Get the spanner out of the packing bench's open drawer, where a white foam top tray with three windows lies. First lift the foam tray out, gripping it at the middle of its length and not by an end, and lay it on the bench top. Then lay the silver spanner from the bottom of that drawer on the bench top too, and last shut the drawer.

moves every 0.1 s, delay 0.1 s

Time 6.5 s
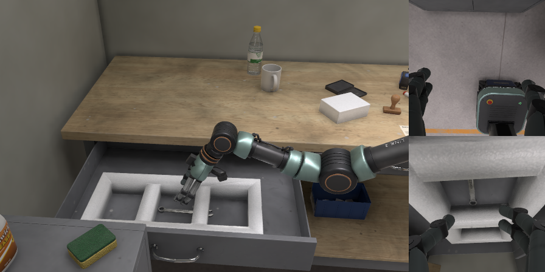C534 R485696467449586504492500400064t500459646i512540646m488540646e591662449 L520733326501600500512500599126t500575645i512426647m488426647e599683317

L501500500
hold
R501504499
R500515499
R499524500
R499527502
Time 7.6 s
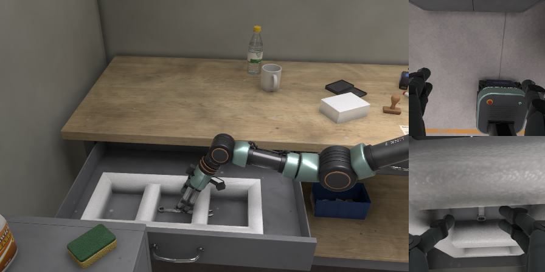C534 R484710475449586504492500400064t500459646i512540646m488540646e592661453 L521733326501600500512500599126t500575645i512426647m488426647e599683317

R503498520
R503495516
R502487509
R501478496
R498474482
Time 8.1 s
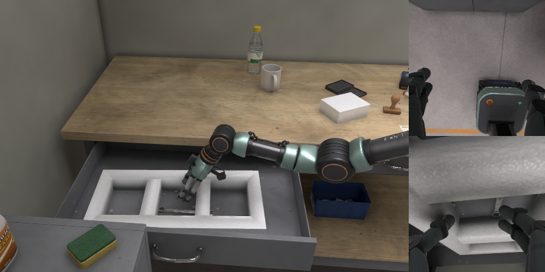C534 R485704481449586504492500400064t500459646i512540646m488540646e591659456 L521733326501600500512500599126t500575645i512426647m488426647e599683317

R495478469
R492488461
R491496457
R490499455
R492499458
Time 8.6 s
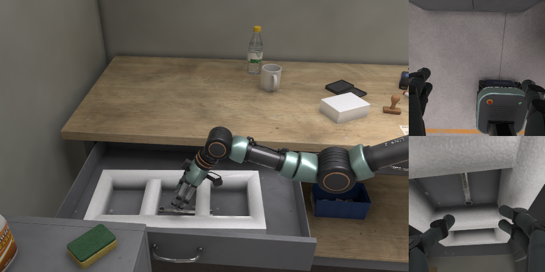C534 R481699463449586504491500400064t500459646i512540646m488540646e589660447 L521734326501600500512500599126t500575645i512426647m488426647e599683317

R494499467
R496499476
R498498489
hold
hold
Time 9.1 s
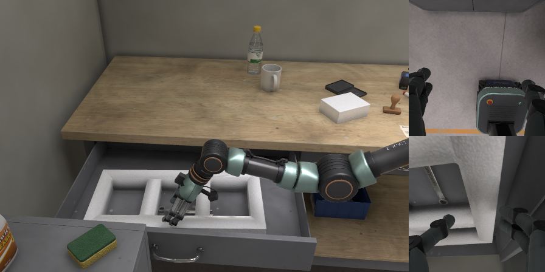C534 R478699450449586505491500400064t500459646i512540646m488540646e586659438 L521734326501600500512500599126t500575645i512426647m488426647e599683317

R502499500
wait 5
R502498500
hold
hold
R504508496500497500500
R507518493500495500500
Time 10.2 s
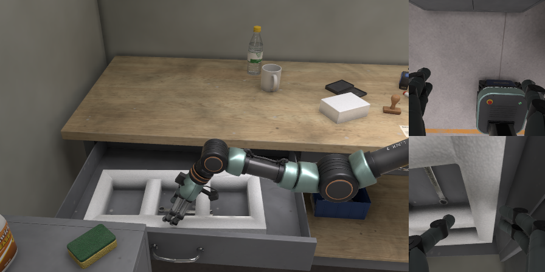C534 R478699450449586504492500400064t500459646i512540646m488540646e587659438 L521734326501600500512500599126t500575645i512426647m488426647e600683317

R506524494500496500500
R503524497500497501500
R502521499
R502514500500500500500
R502506500
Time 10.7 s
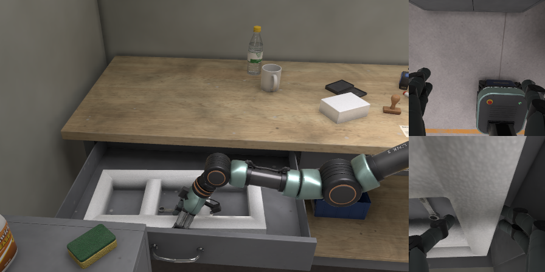C534 R480711447448586501498500400064t500459646i512540646m488540646e589663438 L521734326501600500512500599126t500575645i512426647m488426647e599683317

hold
hold
Rt500504500i500496500m500496500
Rt500505500i500495500m500495500
Rt500505500i500495500m500495500
Rt500505500i500495500m500495500
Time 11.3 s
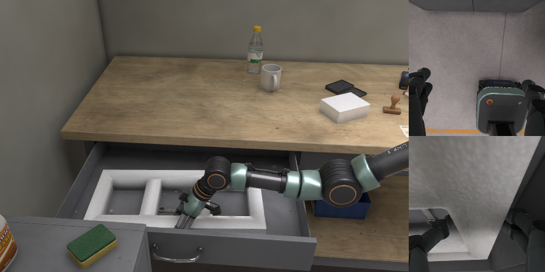C534 R480713447448586501498500400058t500462646i512537646m488537646e589663438 L521734326501600500512500599126t500575645i512426647m488426647e599683317

Rt500505500i500495500m500495500
Rt500505500i500495500m500495500
Rt500505500i500495500m500495500
Rt500502500i500495500m500495500
Rt500504499i500498500m500498500
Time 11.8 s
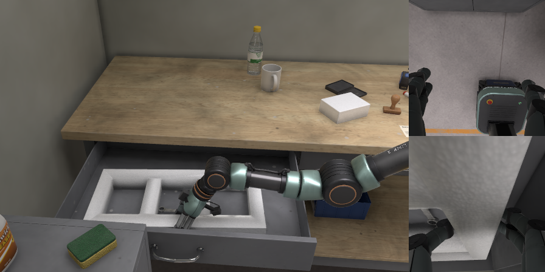C534 R480712447448586501498500400046t500468646i512531647m488531647e589663438 L521734326501600500512500599126t500575645i512426647m488426647e599683317

Rt500509498i500495499m500495499
Rt500514496i500491498m500491498
Rt500514496
Rt500515496i500489497m500489497
Rt500514497
hold
Ri500490498m500490498
hold
R501498499
R501492499
R501483500500502500500
R501472500501504500500
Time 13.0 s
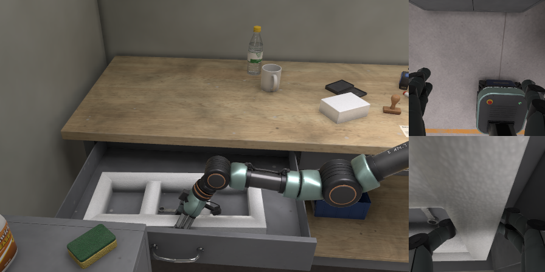C534 R480711447449586501498500400041t500471645i512529646m488529646e589663438 L521734326501600500512500599126t500575645i512426647m488426647e599683317

R501462499501504500500
R501456499502503500500
R501452500
R501450500503500500500
R501450500503500500500
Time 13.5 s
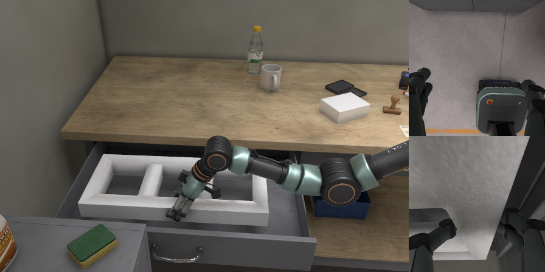C534 R480691447449586506492502400039t500472645i512528646m488528646e587660436 L521734326501600500512500599126t500575645i512426647m488426647e600683317

R501451499503500500500
R501455499503500500500
R501465499502500499500
R501475500
R502487500501500500500
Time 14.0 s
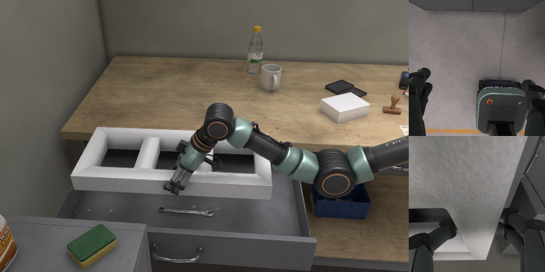C534 R480667447449585509492506401038t500473645i512528646m488528646e582651435 L521734326501600500512500599126t500575645i512426647m488426647e599683317

R502495500t500513496i500489498m500490498
hold
hold
R503499511
R505499524
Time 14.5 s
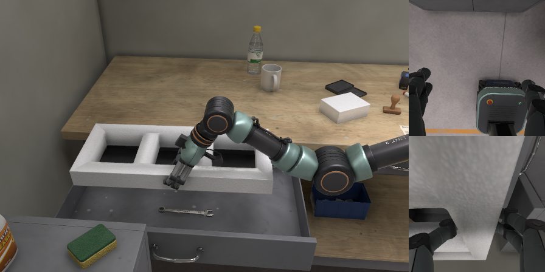C534 R480664447449585510492507401037t500473645i512527646m488526646e581650435 L521734326501600500512500599126t500575645i512426647m488426647e600683317

R508499537
R510499544
R510498548
R511498551
R511499551
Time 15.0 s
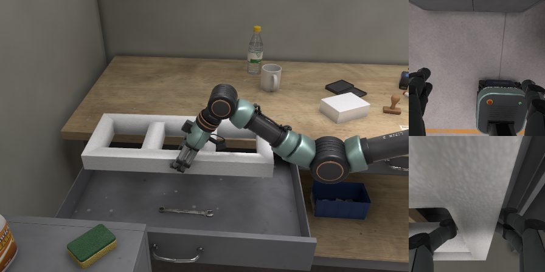C534 R483664467449585510492507401036t500473645i512526646m488526646e583650448 L521734326501600500512500599126t500575645i512426647m488426647e600683317

R511500551
R510500551
R511500551
R511500550
R511501550
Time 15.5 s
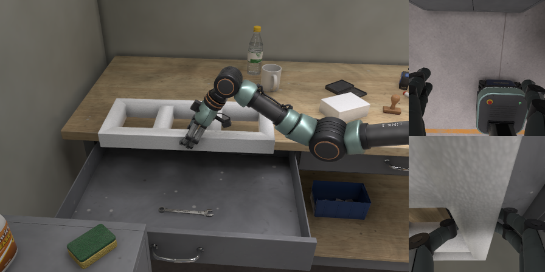C534 R488665495449585510492507401035t500474645i512526646m488525646e588646466 L521734326501600500512500599126t500575645i512426647m488426647e600683317

R510501549
R511503550
R510507546
R509511540
R506515526
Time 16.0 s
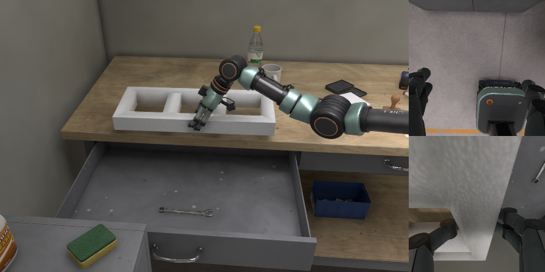C534 R494669525449586509492506400034t500474645i512525646m488525646e590631479 L521733326501600500512500599126t500575645i512426647m488426647e600683317

R504516512
R503515503
R502510500
R502505498
Rt500513496i500491498m500492499
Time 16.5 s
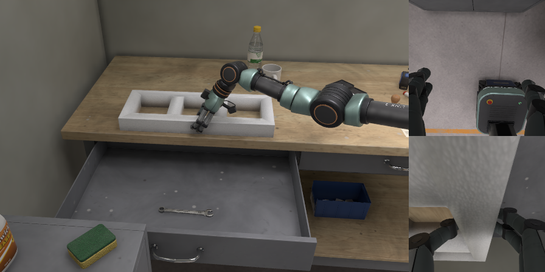C534 R495676532449585510492507401033t500474645i512525646m488524645e590629479 L521733326501600500512500599126t500575645i512426647m488426647e599683317

hold
hold
Rt500511498i500494500m500495500
Rt500496503i500506503m500505502
Rt500476506i500527505m500525505
Rt500457501i500533504m500537504
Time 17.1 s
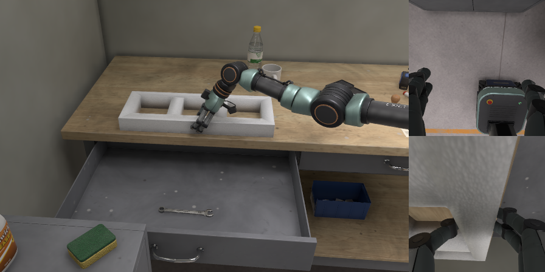C534 R495676531449585510492507401038t500472647i512527648m488526647e590629479 L521733326501600500512500599126t500575645i512426647m488426647e599683317

R501500498t500460498i500536499m500541499
Rt500473495i500524497m500529496
Ri500517496m500516496
Rt500496498i500510497
Rt500498499i500505498
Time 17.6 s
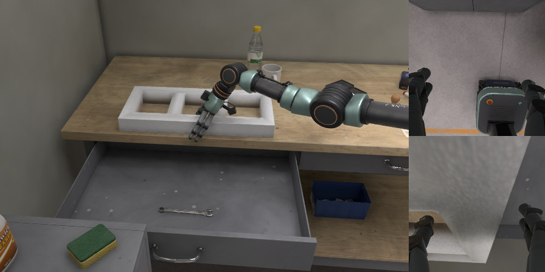C534 R495677531449585510492507401126t500426646i512570648m488573647e590629479 L521733326501600500512500599126t500575645i512426647m488426647e599683317

R504494498t500506499i500494499m500493499
R510485497t500514500i500489500m500488500
R516474494500500499500i500489500
R520466488499500496500t500509500i500489500m500490500
R516467477498500493500t500505500i500489500m500490500
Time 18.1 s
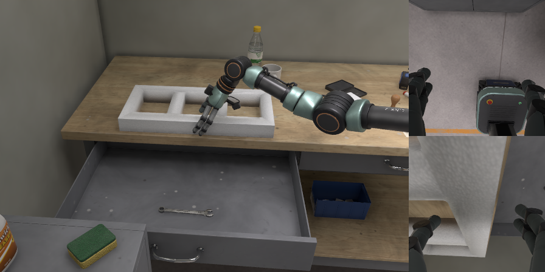C534 R499670530450586510492507401105t500439646i512561647m488562647e593635481 L521733326501600500512500599126t500575645i512426647m488426647e599683317

R505479463498500490500t500505500i500489500m500490500
R495489452498500489500t500505500i500489500m500490500
R490495448498500489500t500506500i500489497m500490499
R490498449498500489500t500507499i500489492m500490495
R491501450498500489500t500508499i500488486m500489490
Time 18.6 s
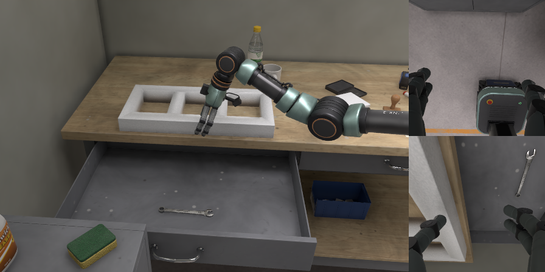C534 R498662505469595507493505400078t500448646i512542644m488544646e585634470 L520734326501600500512500599126t500575645i512426647m488426647e599683317

R490503451498500490500t500509497i500488487m500487485
R490505451498500490500t500509494i500489491m500489488
R491508451498500491500t500509491i500491496m500489493
R491511452499500493500t500512487i500497499m500497498
R493512461499500495500t500510490i500496500m500495500
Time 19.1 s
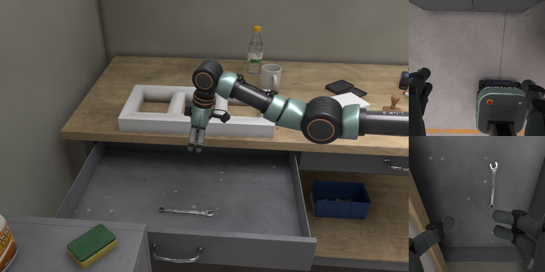C534 R493666481485599504494503400048t500462638i512527631m488528631e577627457 L521734326501600500512500599126t500575645i512426647m488426647e600683317

R496510470t500508494i500498500
R499507483t500506498m500497500
R501503493t500502501m500499500
R502500498t500495503i500497499m500497499
Rt500502500i500499500m500499500
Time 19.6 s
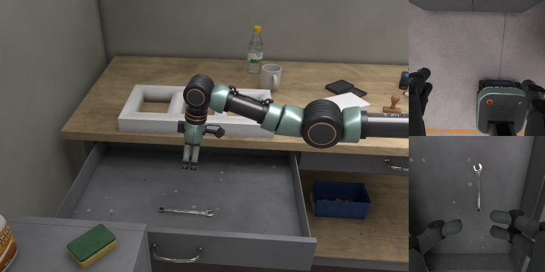C534 R491670470488599503494502400035t500472630i512524631m488525631e575625450 L521734326501600500512500599126t500575645i512426647m488426647e600683317

hold
hold
Rt500502499i500501500
hold
R503498499
hold
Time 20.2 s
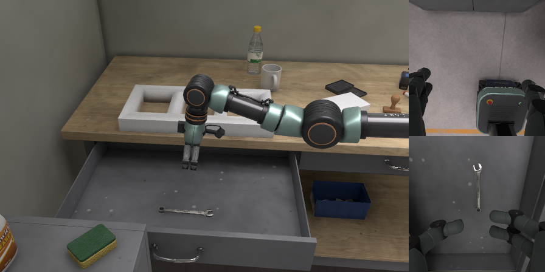C534 R491670470488599503494502400032t500475630i512524630m488524631e575625450 L521734326501600500512500599126t500575645i512426647m488426647e600683317

R503499499
hold
hold
R502501500 L501502500
R502507500e500506500 L501508500e498507500
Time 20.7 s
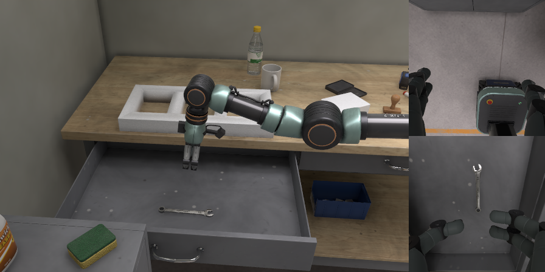C534 R491670470488599503494502400032t500475630i512524630m488524631e575626450 L520734326501600500512500599126t500575645i512426647m488426647e600683317

R502514499e499514500 L501514500e498515500
R502520499e499519499 L501519500e498520500
R502522499e500519499 L500523500e499520500
R502524499e500521500 L501525499e499520500
R502521499e500519500 L501522499e499520500
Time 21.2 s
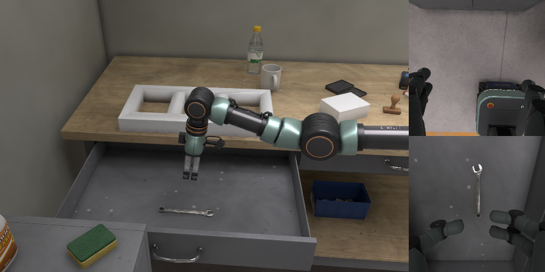C534 R491681470488599503494502400032t500475630i512524630m488524631e575634450 L521744326501600500512500599126t500575645i512426647m488426647e600691317

R502521499e500519500 L501521500e499520500
R502519500e499517500 L501518500e498520500
R502520500e499518500 L501519500e498520500
R502520500e500519500 L501521500e498520500
R502519499e500519500 L501520500e498520500
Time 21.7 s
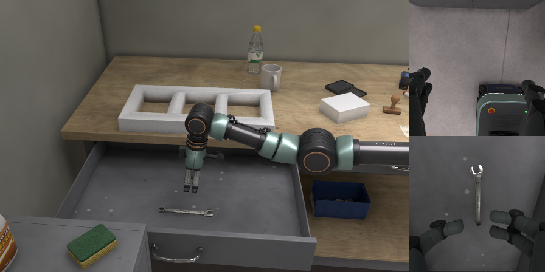C534 R491693470488599503494502400032t500475630i512524630m488524631e575646450 L521756326501600500512500599126t500575645i512426647m488426647e600702317

R502519499e499518500 L500519500e498520500
R502520499e499519500 L500520499e498520500
R502520500e500519500 L501521499e499520500
R502518500e500517500 L501518500e499519500
R502518499e499517500 L501517500e499519500
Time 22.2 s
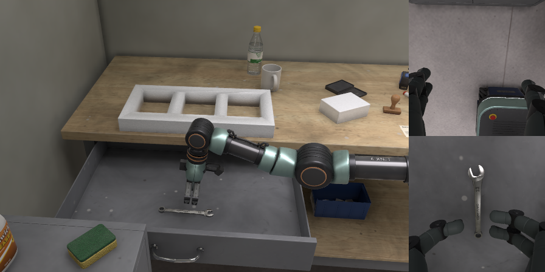C534 R491704470488599503494502400032t500475630i512524630m488524631e575658450 L521768326501600500512500599126t500575645i512426647m488426647e600714317

R502514499e499515500 L501514500e498519500
R502508499e499510500 L501509500e498515500
hold
L500499500
R502499500
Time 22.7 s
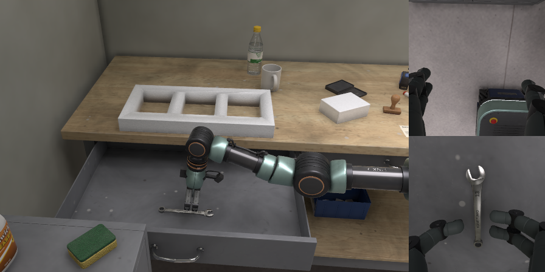C534 R491710470488599503494502400032t500475630i512524630m488524631e575666450 L521773326501600500512500599126t500575645i512426647m488426647e600723317

hold
hold
R502509500500502500500
R503519500499503500500
R503524500499502499500
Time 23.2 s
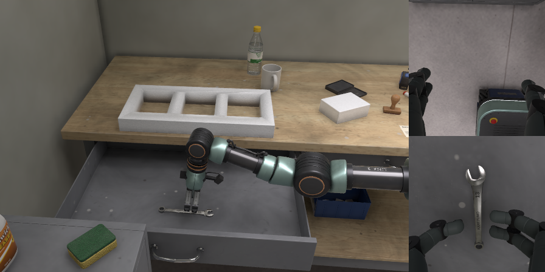C534 R491713470488599503492502400032t500475630i512524630m488524631e575666450 L521773326501600500512500599126t500575645i512426647m488426647e599723317

R502524500499502499500
R502518500
R502512499
R502505499
hold
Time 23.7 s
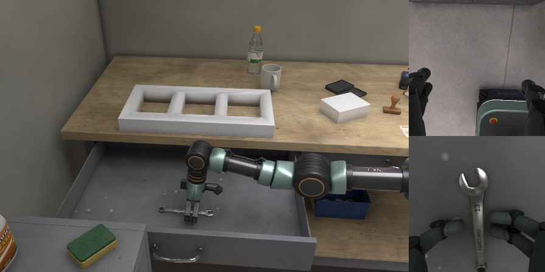C534 R491723470490599502490501401032t500475630i512524630m488524631e575667450 L521773326501600500512500599126t500575645i512426647m488426647e599723317

R502501500
Ri500501502
hold
hold
R502502500
R502503500
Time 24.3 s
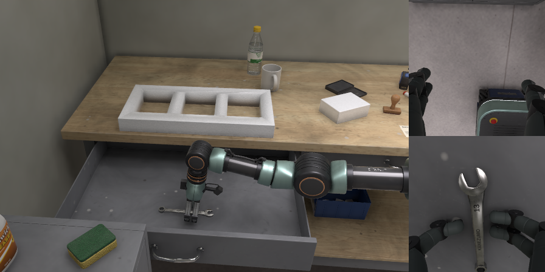C534 R491723470489599502490501401032t500475630i512523630m488524631e575667450 L521773326501600500512500599126t500575645i512426647m488426647e599723317

Ri500502503
R502503500
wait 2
R502502500
R502500500t500504500i500498503m500496500
Rt500505500i500496501m500495500
Rt500505500i500495501m500495500
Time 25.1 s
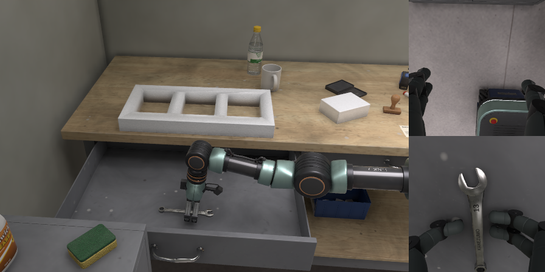C534 R491723470489599501490500401030t500475630i512523630m488523631e575666450 L521773326501600500512500599126t500575645i512426647m488426647e599723317

Ri500495500m500495500
Rt500503500i500495500m500495500
Ri500496501m500495500
Rt500503500i500496501m500495500
Rt500504500i500496501m500495500
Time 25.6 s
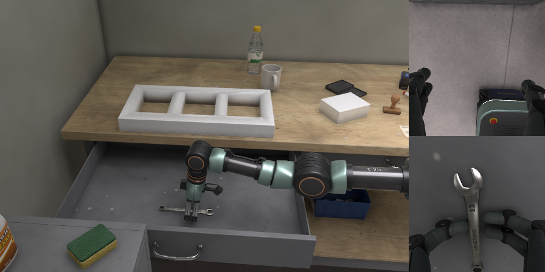C534 R491723470489599502490501401017t500481630i512515630m488515631e575667450 L521773326501600500512500599126t500575645i512426647m488426647e599723317

R503500500t500504500i500496501m500495500
Rt500504500i500496501m500495500
Rt500499499i500501500m500495499
Rt500502498i500499499m500499498
Rt500504497i500498498m500498498
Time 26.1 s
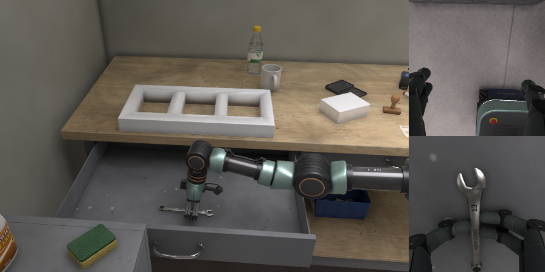C534 R491723470489599502490501401010t500483630i512512630m488509631e575667450 L521773326501600500512500599126t500575645i512426647m488426647e599723317

R502500500i500498499
hold
Ri500498500
Rt500503499
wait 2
R502497500
R502494499
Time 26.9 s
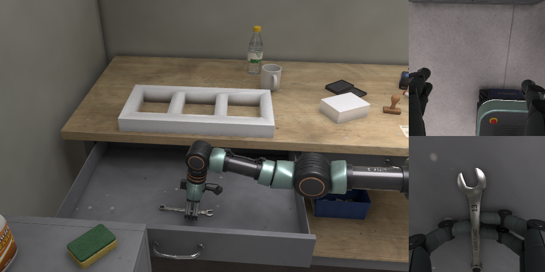C534 R491723470489599502490501401009t500484629i512512630m488510630e575667450 L521773326501600500512500599126t500575645i512426647m488426647e599723317

R502490499
R503488499t500504499i500497499m500497499
R502485500
R502486500
R502489499
